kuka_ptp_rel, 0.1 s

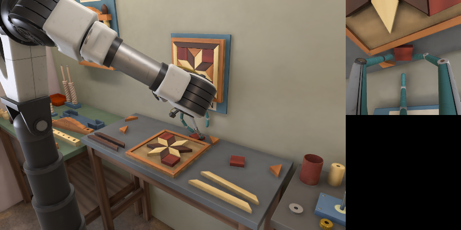R joints 45 45 -77 104 29 -75 27, 608 -246 39, 40 -15 -90, 74 63 22, 71, tips 0 -42 199, 36 21 200, -36 21 200. Torso joints 496. Base. Camera -253 -787 563, 71 58 -40, 62 -78 -4

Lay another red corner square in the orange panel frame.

PTP_REL {A1 -0.10, A2 -0.23, A3 -0.02, A4 -0.34, A5 -0.13, A6 0.15, A7 -0.01}
GRIP(70.4)
